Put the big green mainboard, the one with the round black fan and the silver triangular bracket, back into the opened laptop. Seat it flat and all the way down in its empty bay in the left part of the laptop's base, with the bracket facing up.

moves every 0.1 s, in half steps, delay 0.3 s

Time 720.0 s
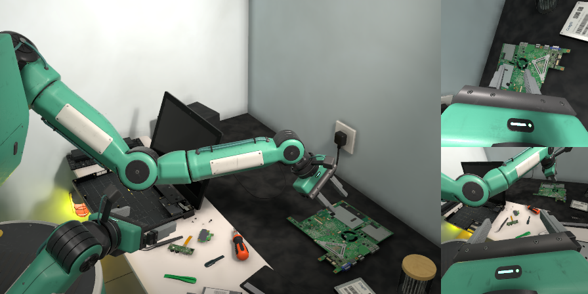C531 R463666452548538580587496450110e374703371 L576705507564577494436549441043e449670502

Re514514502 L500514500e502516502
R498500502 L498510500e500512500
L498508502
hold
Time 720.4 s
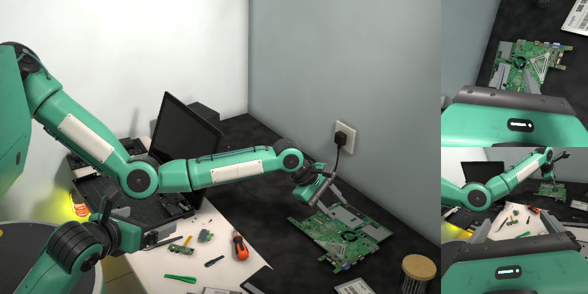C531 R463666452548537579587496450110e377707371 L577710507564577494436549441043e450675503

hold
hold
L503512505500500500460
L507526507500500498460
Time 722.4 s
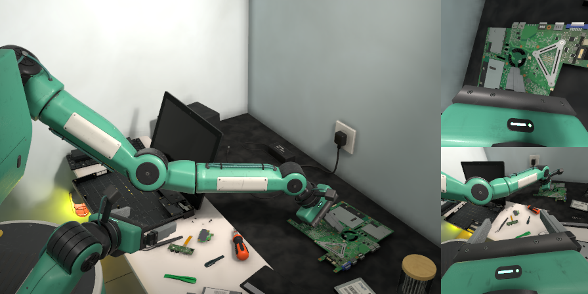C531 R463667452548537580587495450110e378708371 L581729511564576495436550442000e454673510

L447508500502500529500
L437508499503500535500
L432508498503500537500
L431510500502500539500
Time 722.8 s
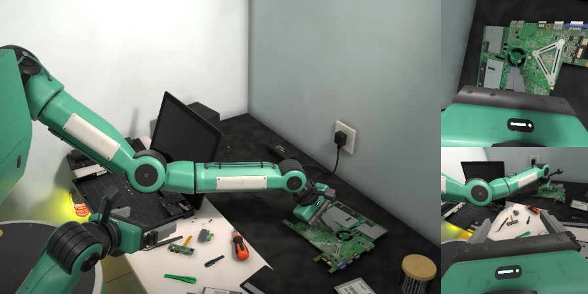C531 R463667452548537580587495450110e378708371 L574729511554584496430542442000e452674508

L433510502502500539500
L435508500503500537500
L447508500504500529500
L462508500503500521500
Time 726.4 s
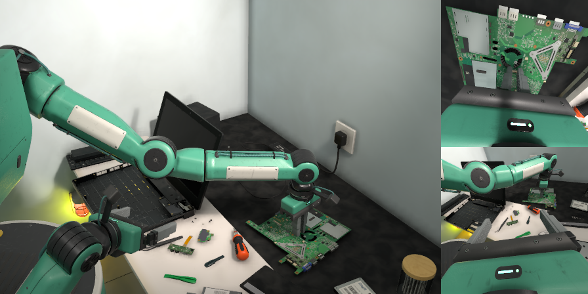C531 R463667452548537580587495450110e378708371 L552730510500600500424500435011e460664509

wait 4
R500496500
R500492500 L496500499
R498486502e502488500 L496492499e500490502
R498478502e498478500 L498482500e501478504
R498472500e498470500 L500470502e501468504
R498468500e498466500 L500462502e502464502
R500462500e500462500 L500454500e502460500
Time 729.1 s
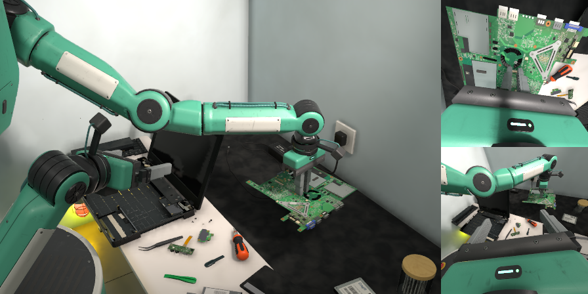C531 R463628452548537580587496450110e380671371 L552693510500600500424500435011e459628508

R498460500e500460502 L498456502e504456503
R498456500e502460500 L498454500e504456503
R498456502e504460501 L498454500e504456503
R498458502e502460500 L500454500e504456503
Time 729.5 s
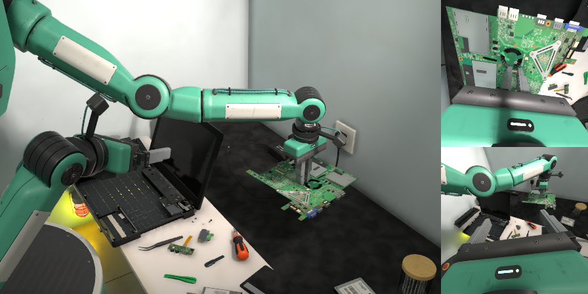C531 R463620452548538580587496450110e379662371 L552684510500600500424500435011e459620508

R498460500e500460500 L498456500e504456503
R498460500e500460500 L498456502e504456503
R498460500e500460500 L498458502e504456503
R498462500e500460500 L498458500e503456505
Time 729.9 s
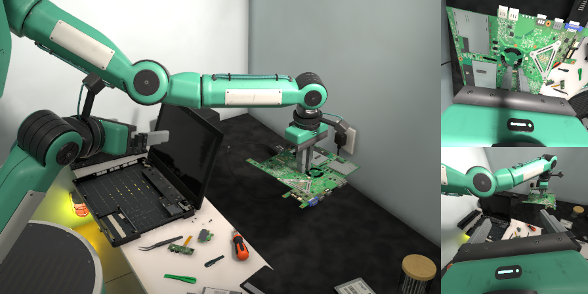C531 R463611453548537580587496450110e380653371 L552675510500600500424500435011e459611508

R498458500e502460500 L498454500e504456503
R498458502e504460501 L498456502e504456503
R498460502e502460500 L498458500e504456503
R498460500e502460500 L498456500e504456503
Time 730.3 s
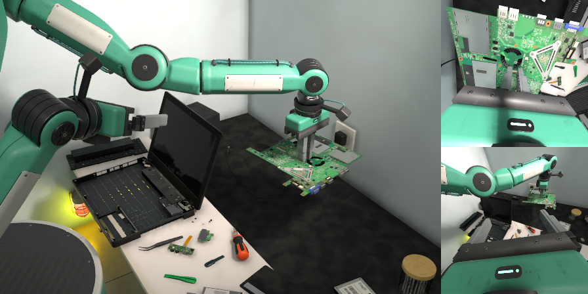C531 R463602452548538580587496450110e380645371 L552667510500600500424500435011e459602508

R498460500e500460500 L498456500e504456503
R498460500e502460500 L498456500e503456505
R498460502e502460500 L498456502e503458505
R498460502e502460500 L498456502e504456503
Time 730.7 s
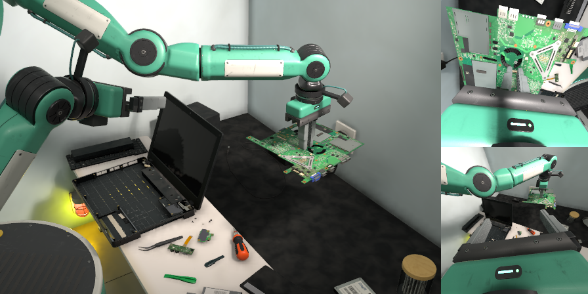C531 R463593452548537580587496450110e380636371 L552658510500600500424500435011e459593508

R498460500e500460502 L498458500e504456503
R498460500e502460502 L498458500e504456503
R498460500e502460500 L498458502e504456503
R498458502e504460501 L498456500e504456503
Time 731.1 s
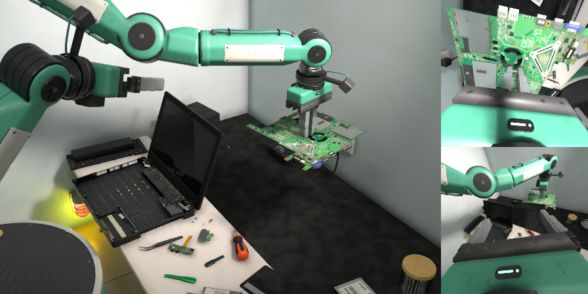C531 R463585452548538580587495450110e379628371 L552650510500600500424500435011e459585509

R498460502e502460500 L498456500e504456503
R498462500e500460500 L498456502e504456503
R498462500e500460500 L496458499e503456505
R498464500e498460502 L496462499e503456505
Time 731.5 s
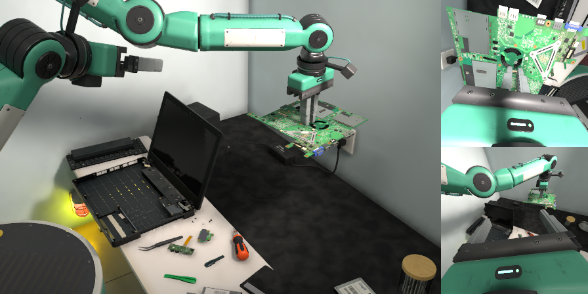C531 R463576453548537580587496450110e380619371 L552641510500600500424500435011e459576508

R498470502e492462501 L498468502e505454507
R498478502e496472499 L498474502e505464505
R498484500e502484500 L498480500e503478505
Re504492501 L498488500e504488503
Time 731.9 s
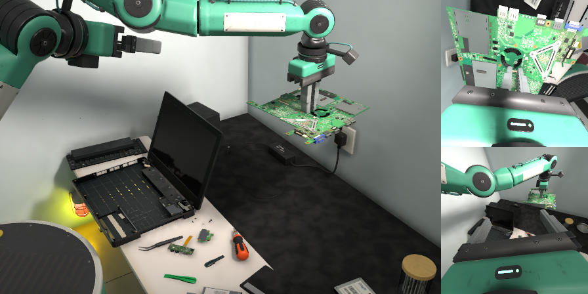C531 R463569453548537580587496450110e378611371 L552634510500600500424500435011e459568509

hold
hold
hold
L485500494500514498500
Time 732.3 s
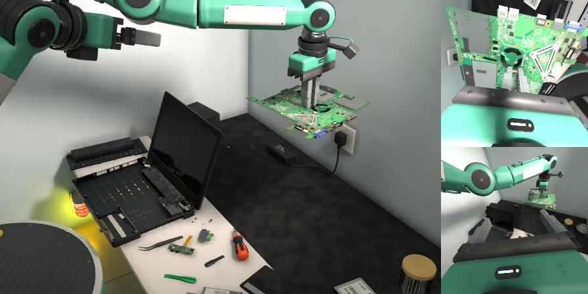C531 R463568452548538580587496450110e378608371 L552632510500600500424500435011e459565509

L472508488500528498500
L455520479500546500500
L443524475500560500500
L435530472500566500500
L435530472500568500500
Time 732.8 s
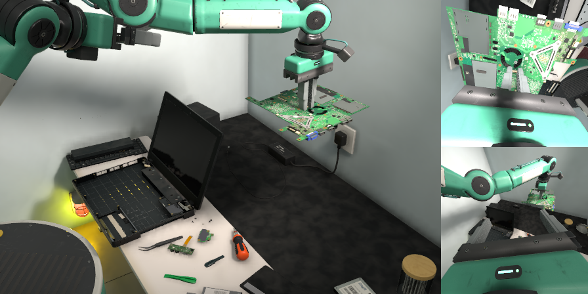C531 R463567452548537580587496450110e378608371 L548634508501600500415501447011e453573505

L433530474502570502500
L433530474502570500500
L433530476500570500500
L435530478500570500500
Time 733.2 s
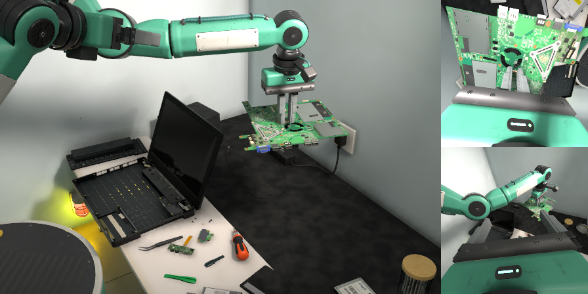C531 R463567452548537580587496450110e378608371 L534641502501600500400501496011e439587501

L434530480500570502500
L434532480500570502500
L436532482500568500500e447536527
L436530482500568500500
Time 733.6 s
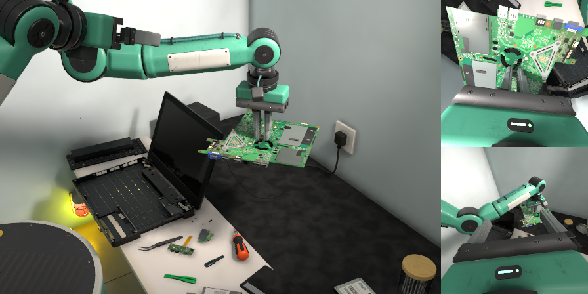C531 R463567452548537580587496450110e378608371 L520648497501600500412501548011e425598502

L438530483500570500500
L440532485500570500500
L440532485500570500500
L439530487500570502500
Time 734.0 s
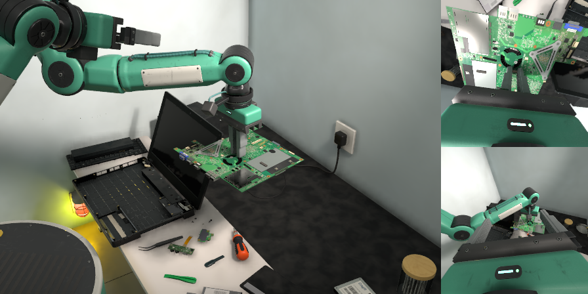C531 R463567452548537580587496450110e378608371 L506656493501600500449500586011e413606508

L442530485500568502500
L444532485498568502500
L443530487498570500500
L443530491500570500500
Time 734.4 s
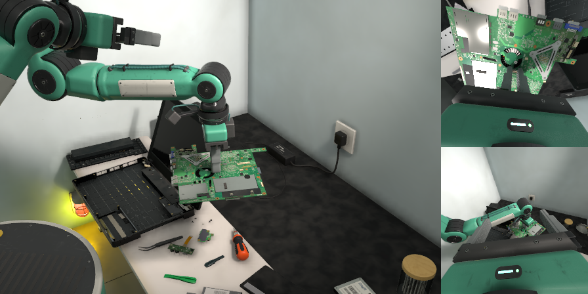C531 R463567452548537580587496450110e378608371 L493664489500600500502500600011e403610516

L439536505500568502500
L434542520500566502500
L428546538500554502500
L424548547500538502500
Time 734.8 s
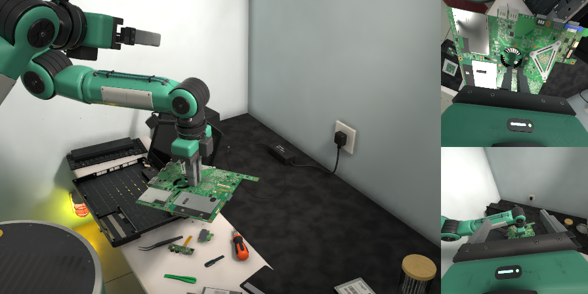C531 R463567452548537580587496450110e378608371 L480671487500600499553501585011e395613527

L422548551498526502500
L421550553498516502500
L421550553500510502500
L422548551500506502500
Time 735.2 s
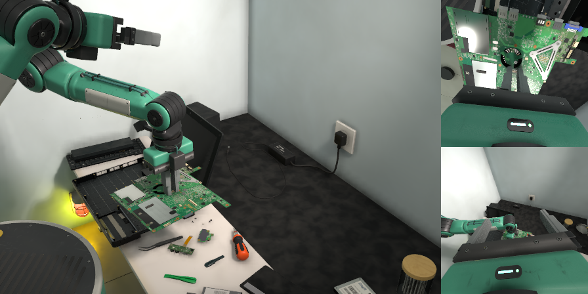C531 R463567452548537580587496450110e378608371 L464682495498600499580502560011e383614541

L424546547500504502500
L431542544500504502500
L447532532500504502500
L464520523
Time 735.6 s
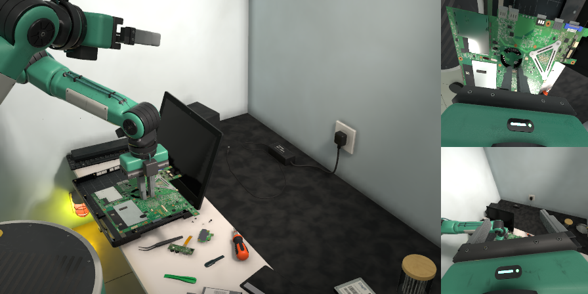C531 R463567452548537580587496450110e378608371 L447694506497600498584504554011e370612552

L482508511
hold
hold
hold
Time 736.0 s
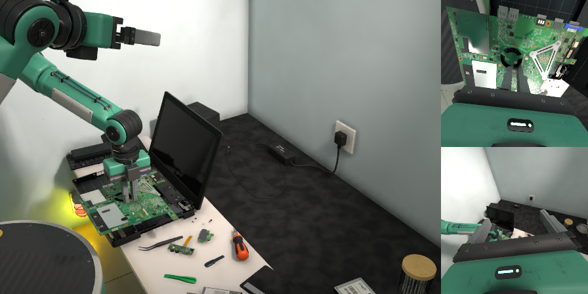C531 R463567453548538580587496450110e378608371 L437700513496600498585505552011e364610556

hold
Le497502493
Le487506478
Le479508463
Le480508461
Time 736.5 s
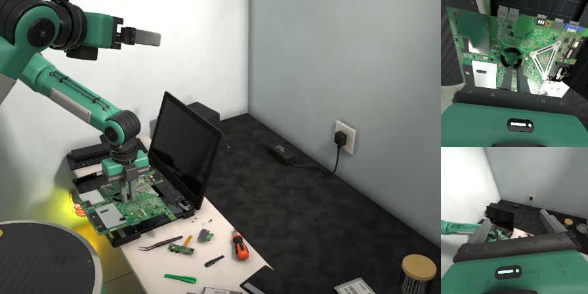C531 R463567453548537580587496450110e378608371 L437700513496600498585505552011e364610555

hold
hold
hold
hold
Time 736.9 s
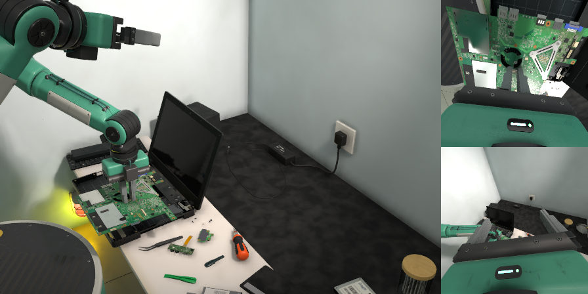C531 R463567452548537580587496450110e378608371 L437700513495600498585505552011e360612549

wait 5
L502496498e493502481
L503494496e484506455
R498498500 Le477506440
L496496499e477504440
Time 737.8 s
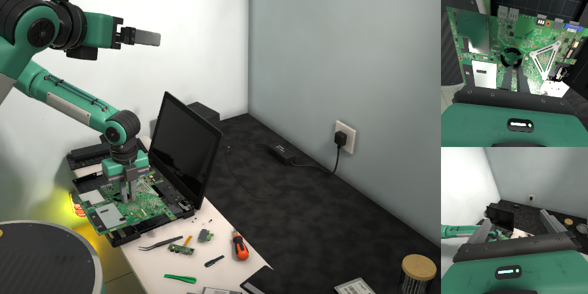C531 R463567453548537580587496450110e378608371 L437700513496600498585505552011e360612547

L494498501e482500457
Le493500479
hold
hold
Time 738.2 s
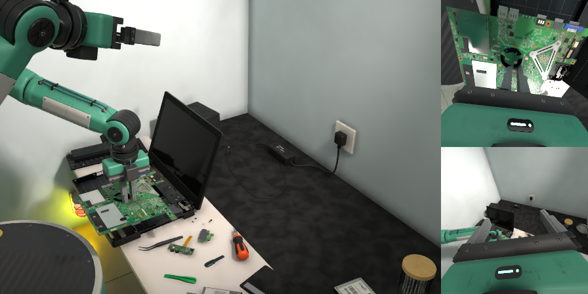C531 R463567452548537580587496450110e378608371 L437700513496600498585505552011e355613536

L487496516498500502500
L476496537497500506500
L463496557497500508500
L455498568495500509500
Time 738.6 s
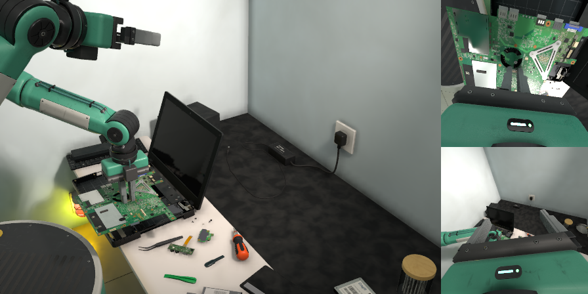C531 R463567453548537580587496450110e378608371 L436700513495600498585505552011e354613536

L453500574494500511500
L452502576496500512500
L453506572497502510500
L455512568497502510500e485488534
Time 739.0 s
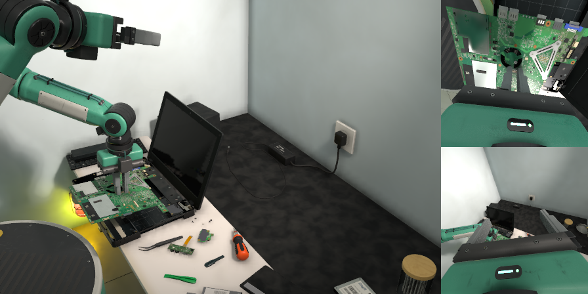C531 R463567453548537580587495450110e378608371 L428700526489599494585512551011e349610545

L466512554497500508500
L474508537497500506500
L487502518
L495498507
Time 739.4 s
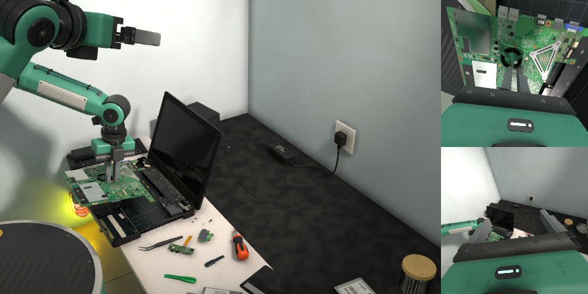C531 R463567453548538580587495450110e378608371 L418703541482598491584520550011e346607553

hold
hold
hold
hold
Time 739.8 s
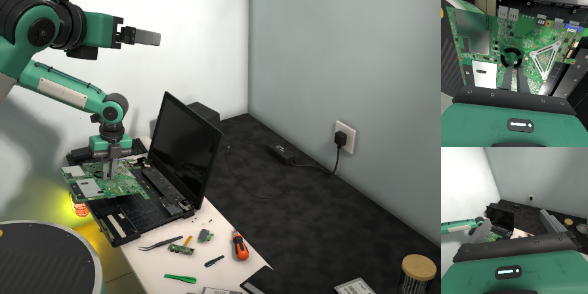C531 R463567453548538580587495450110e378608371 L416704545480597490584522550011e345607555

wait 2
L498498514501500508500
L496502530502500514500
L496504538502500516500
L496508538502500516500
L504512527500500510500
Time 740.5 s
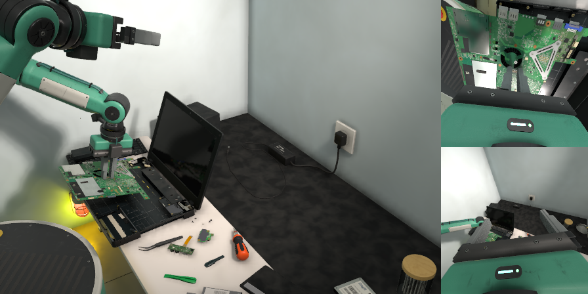C531 R463567453548537580587495450110e378608371 L415704548475596490582526550011e348607556

L508518515
L511516508
L511510508
L513502508
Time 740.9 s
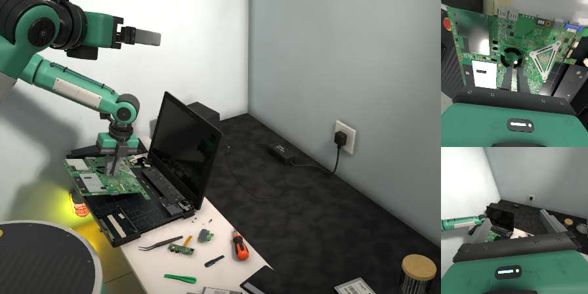C531 R463567453548538579587495450110e378608371 L416708554467594490580533550011e355608559

L513498508
L513496508
L513496508
L509498505501500494500
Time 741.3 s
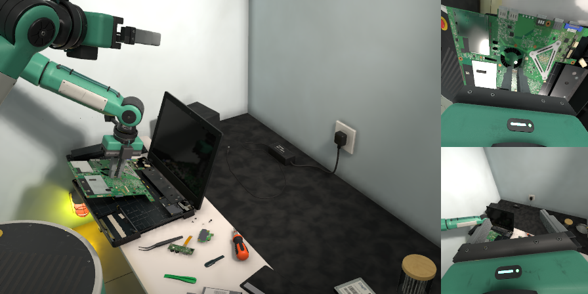C531 R463567453548538579587495450110e378608371 L419710556468594490580533550011e358609559

L504500503502498488500
L500500502502498486500
L502500500502498484500
L504506499503498482500
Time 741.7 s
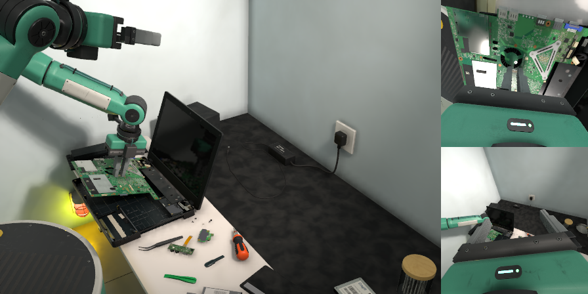C531 R463567453548538580587496450110e378608371 L421710557472595491581529551011e358608559

L505512497505498481500
L503514496507498481500
L503512494507500483500
L502504498505500491500
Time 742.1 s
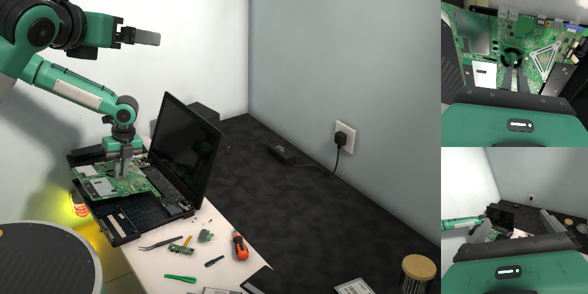C531 R463567453548538580587496450110e378608371 L422712557485599493583517552011e352608558

Le498502490
L502496500
hold
hold
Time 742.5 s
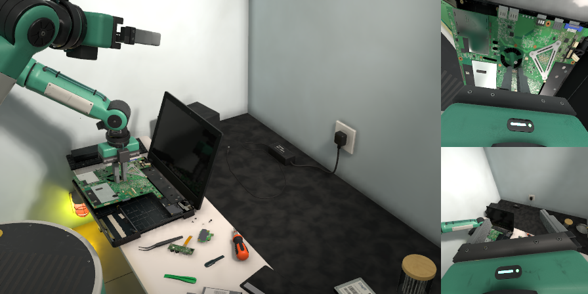C531 R463567453548538580587495450110e378608371 L422714556492600496584509553011e350608556

hold
hold
L500500500497500491500
L502502500494500483500
L500504500496500483500
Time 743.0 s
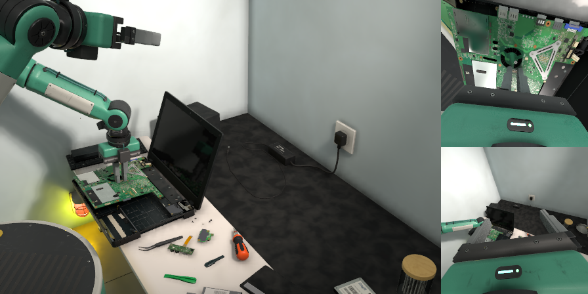C531 R463567453548538580587495450110e378608371 L422714556492600496584509553011e350608555

L500504500498500488500
L497502504499500492500
L497500506
L495500507
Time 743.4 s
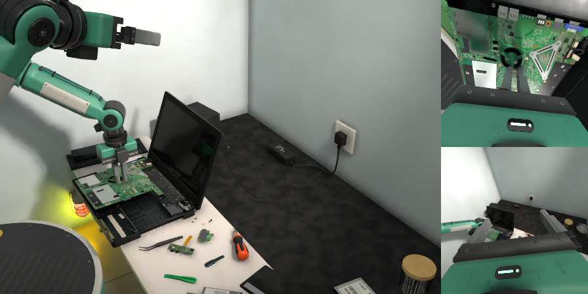C531 R463567453548538580587495450110e378608371 L422716556502600493585502553011e346607555

L495498505
L497500504502500500500
L497502504504500503500
L498504502506500503500
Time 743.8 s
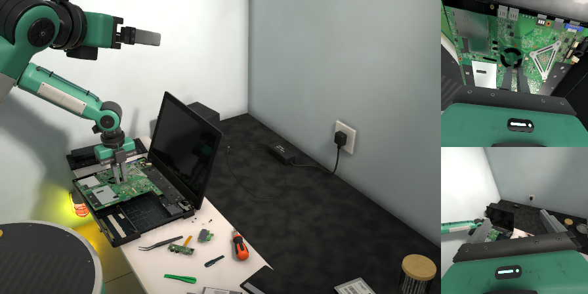C531 R463567453548538580587496450110e378608371 L422716557504600493585500553011e345606556

L498504502506500503500
L498504502506500503500
L498506502504500503500
L498506502504500503500
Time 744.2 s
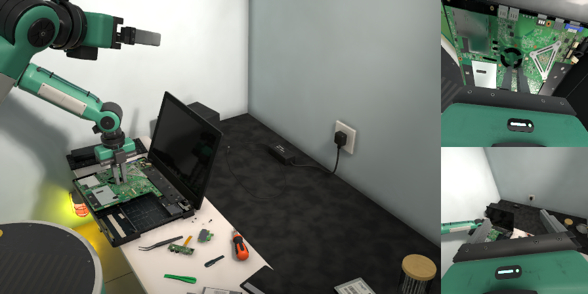C531 R463567453548538580587496450110e378608371 L422717557502600496585500552011e347607555

L498508502504500503500
hold
hold
hold
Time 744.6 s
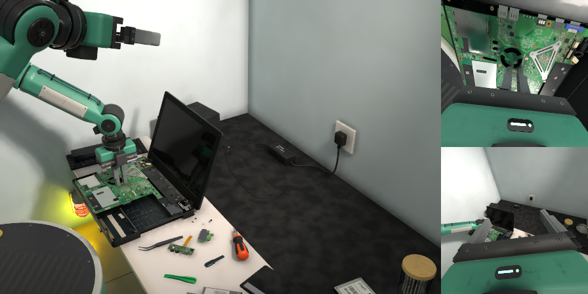C531 R463567452548537580587495450110e378608371 L422717557501600499585500553011e348607554

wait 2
L498502502
L498496500498500502500
L500490500
L500486498496500501500
L501488496496500501500
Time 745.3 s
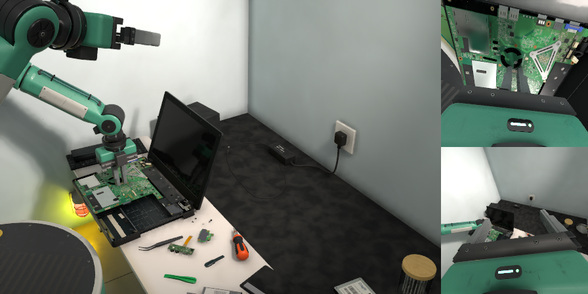C531 R463567453548538580587496450110e378608371 L422717557500600500585500553011e347608554

L503492496
L503492496498500500500
L503492496
L500496498498500498500
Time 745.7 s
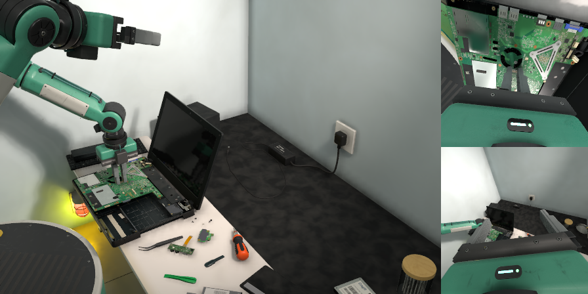C531 R463567453548538580587495450110e378608371 L422716557499600497585503553011e348607555

L500500500497498493500
L498500502497498491500
L500500500497500493500
hold
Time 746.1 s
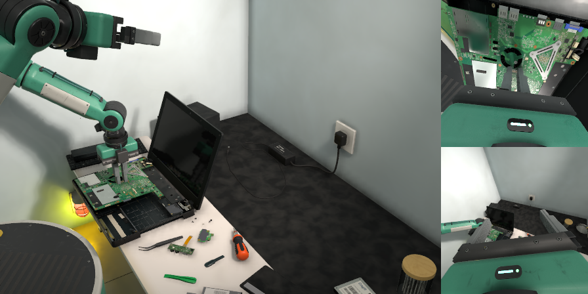C531 R463567453548538580587495450110e378608371 L423715556500600495585503553011e347607556

L500496500500500498500
L500496500
hold
hold
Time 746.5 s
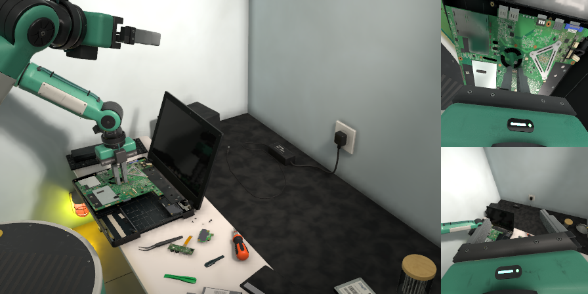C531 R463567453548538580587495450110e378608371 L423716557504600493585500553011e346606556

hold
hold
L500498500498500498500
L500498500496500497500
hold
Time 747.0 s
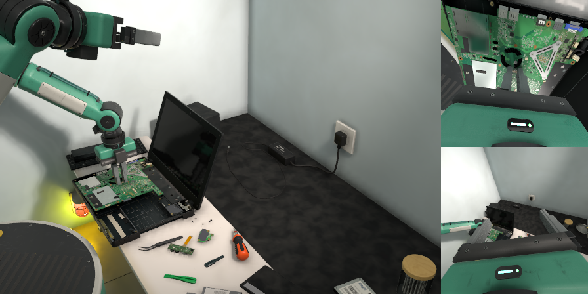C531 R463567453548538580587495450110e378608371 L423716557504600493585500553011e346606556

L498496502
L496498501
L495498503
L495498503
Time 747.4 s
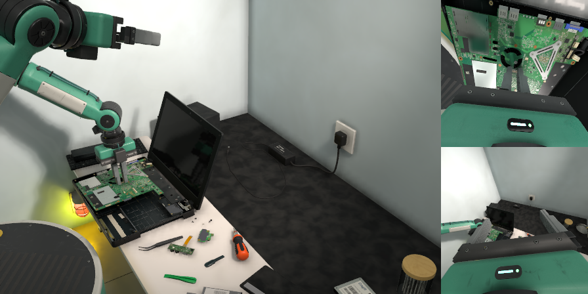C531 R463567453548538580587495450110e378608371 L423716557506600492585499553011e346606556

L497496504
L497498504
L497498506
hold
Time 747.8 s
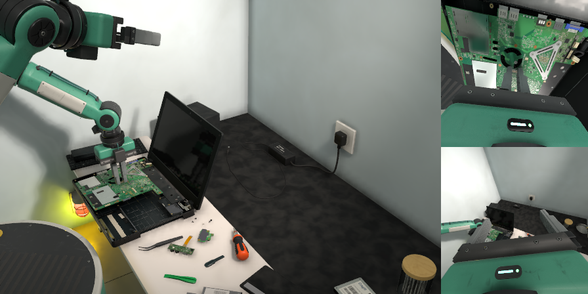C531 R463567453548538580587495450110e378608371 L422716557506599492585500553011e345606557

hold
hold
hold
hold
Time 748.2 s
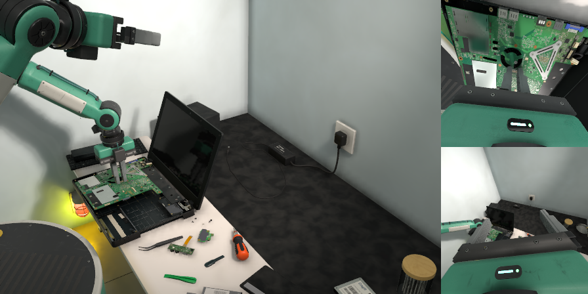C531 R463567453548538580587495450110e378608371 L422716558505599491585500553011e345606557

L498496498
hold
L498498498502500502500
L500502498506500503500
L500502498506500503500
L500502500504500503500
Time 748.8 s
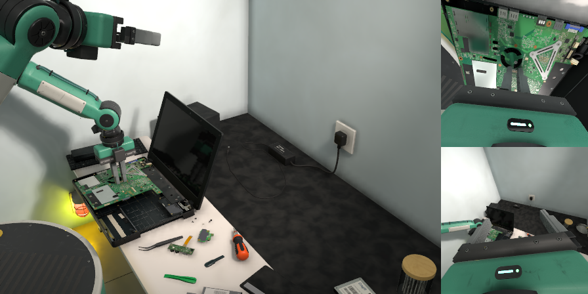C531 R463567453548538580587495450110e378608371 L422716558505599492585500553011e345606557

L500502500504500503500
L500502500506500503500
L500502500
L500502500504500503500
